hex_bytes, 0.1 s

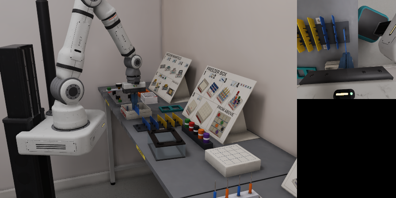R -83 458 1444, 0 100 -1, -95 -1 -31, 1. Base. Camera 1410, -1 28 96, 100 3 0

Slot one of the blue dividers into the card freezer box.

6D07EE7F1800800800FFF800800800
